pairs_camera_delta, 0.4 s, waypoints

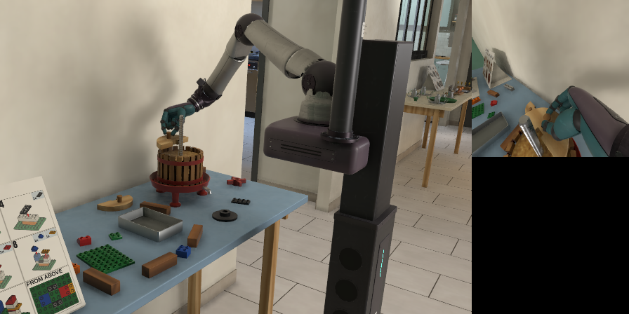R -234 -88 1710, -17 88 -43, -98 -14 10, 5, tips 17 33 124, 16 60 125, 7 45 63, -11 43 56, -22 42 51. Base. Camera 620, 5 -96 -27

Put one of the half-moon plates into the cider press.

position x=+5 y=+3 z=+1 rotation rx=+1.1 ry=-1.4 rz=+0.1 grip=-5 thumb thumb_x=+2 thumb_y=+10 thumb_z=-3 index index_x=+1 index_y=-9 index_z=-3 middle middle_x=+0 middle_y=+0 middle_z=+0 ring ring_x=+0 ring_y=+0 ring_z=+0 little little_x=+1 little_y=-1 little_z=+0 | base forward=+0 left=+0 turn_left=+0.0
